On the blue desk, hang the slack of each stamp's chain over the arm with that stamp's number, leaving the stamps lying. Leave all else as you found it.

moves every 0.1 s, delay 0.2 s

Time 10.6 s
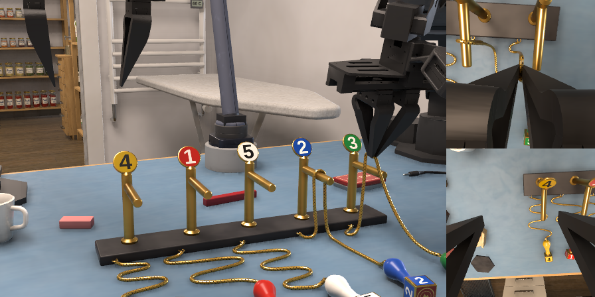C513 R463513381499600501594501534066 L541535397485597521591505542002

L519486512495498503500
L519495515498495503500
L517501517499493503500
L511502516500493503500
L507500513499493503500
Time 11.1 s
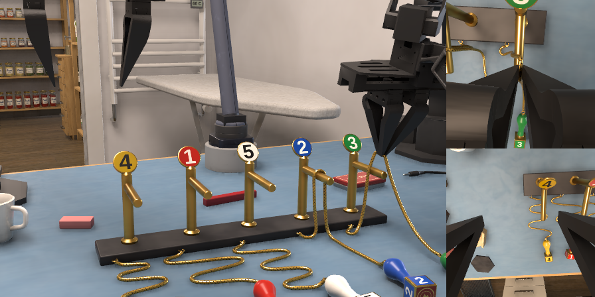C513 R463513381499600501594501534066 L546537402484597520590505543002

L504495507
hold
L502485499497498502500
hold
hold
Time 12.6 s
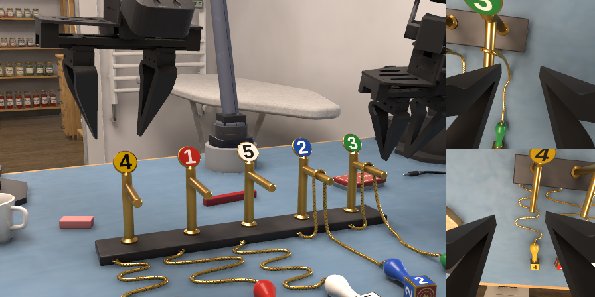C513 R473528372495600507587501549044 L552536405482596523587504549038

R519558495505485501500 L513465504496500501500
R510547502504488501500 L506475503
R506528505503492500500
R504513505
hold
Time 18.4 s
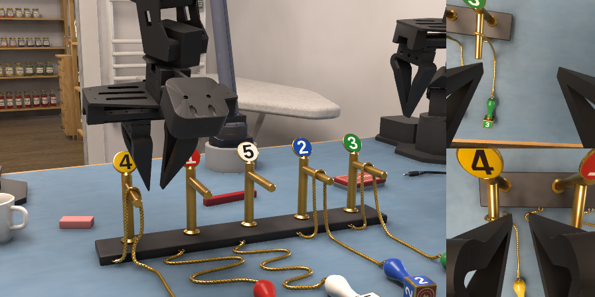C513 R479542381493598520592499539015 L560524405483596523587504550066

R542520474502533496500
R543526485502532496521
R534528496502528497500
R523526503502522498500
R514516506501514498500
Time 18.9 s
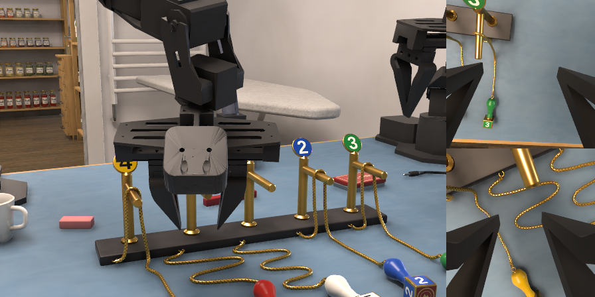C513 R493551372503597524600497496042 L560524405483596523587504550066

hold
R504501504
hold
hold
hold
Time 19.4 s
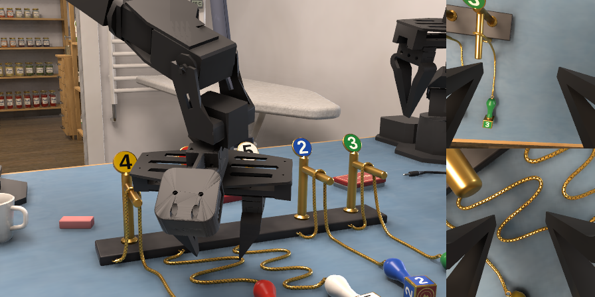C513 R497558373508597525598497481045 L560524405483596523587504550066

hold
R503498505499500499500
R504501508499500498500
R504506509
R504508508
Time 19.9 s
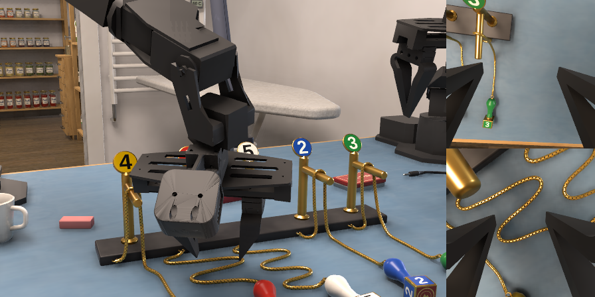C513 R497558373508597525598497480045 L560524405483596523587504550066

R504509505499499499500
R503509503499499499460
R503506502499499499460
R503503502499499499460
R503503502499499499467
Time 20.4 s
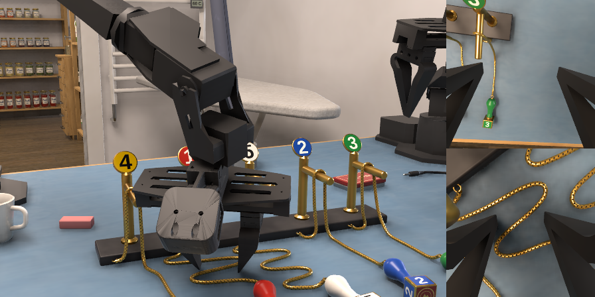C513 R497563375508597524598497480038 L560524405483596523587504550066

hold
hold
hold
R504503502
R504500501
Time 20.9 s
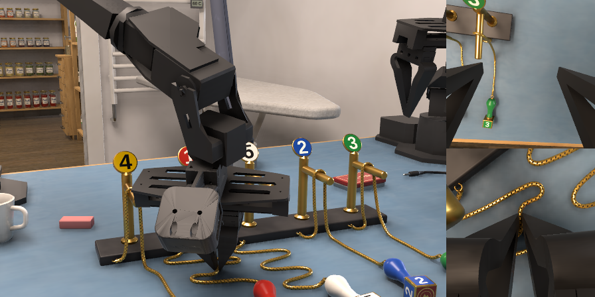C513 R496563375508597524598496480003 L560524405483596523587504550066

R506484494498497497500
R506466488496493496500
R498451490495484497500
R490441495493475498500
R486432499491469497500
R489429502490467496500
R492437508492471497500
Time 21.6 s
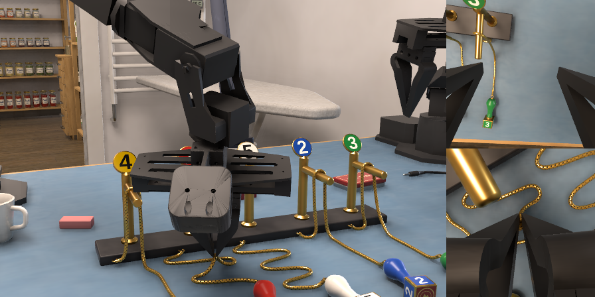C513 R495556374504597524600497495002 L560524405483596523587504550066

R495449514494477498500
R498463513496486498500
R500474508
hold
hold
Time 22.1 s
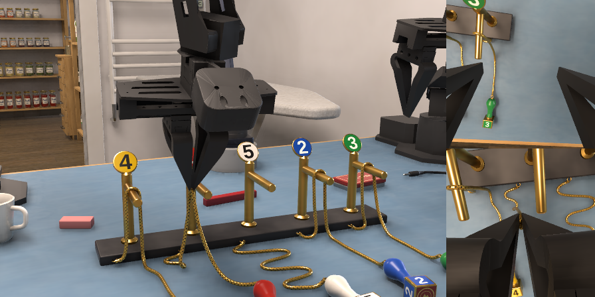C513 R490540376496598518596498528002 L560524405483596523587504550066

hold
hold
hold
R509489504499499497500
R516491509
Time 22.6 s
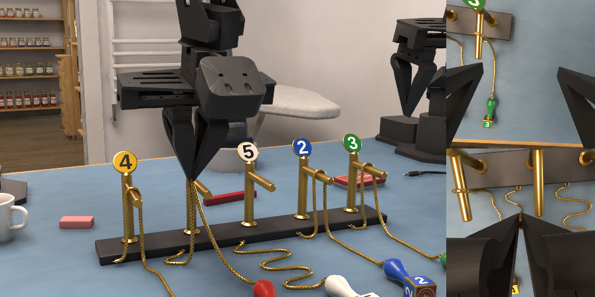C513 R490538378496598517595498532002 L560524405483596523587504550066

R522493514500498497500
R526497519500497498500
R522504523501495499500
R517510524502493500500
R513512522502493499500
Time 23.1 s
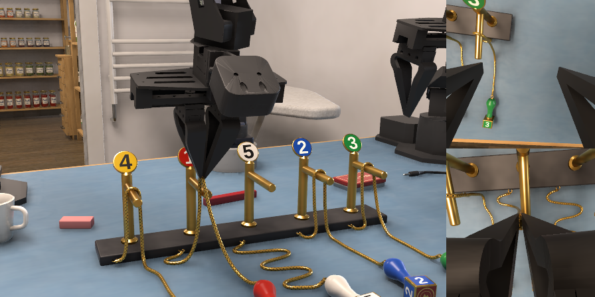C513 R493539381496598518594498533002 L560524405483596523587504550066

R510511518502493499500
R506506512
hold
hold
hold
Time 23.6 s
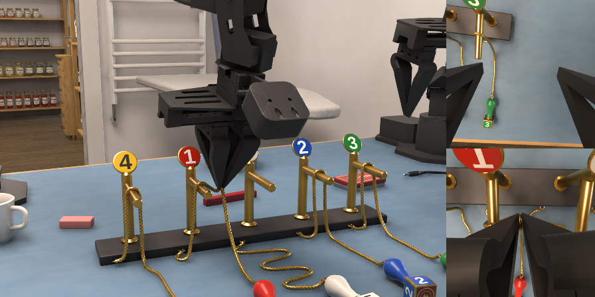C513 R498544388494598520592498540002 L560524405483596523587504550066

hold
hold
hold
hold
R502494502499499499513
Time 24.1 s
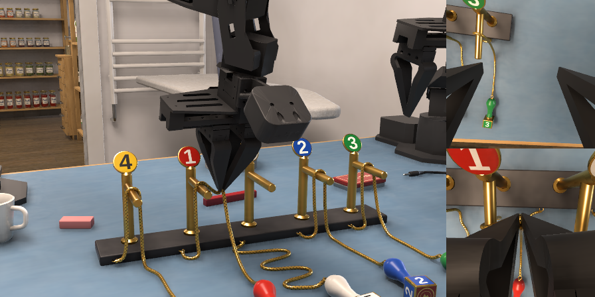C513 R498544388493598520591498540002 L560524405483596523587504550066

R503492500499501498500
R509493492498509498500
R517495482498519497500
R526501473497528496500
R531506468497535495500 L501484500
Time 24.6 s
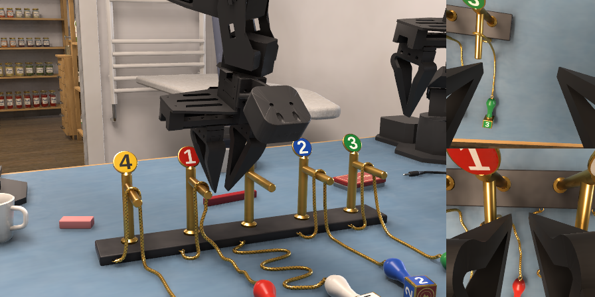C513 R498545388493598520592498539015 L560524405483596523587504550066

R531513469496538495500
R530518475497538495516
R523521487497532496500
R516520496498525497500
R509513501498516498500
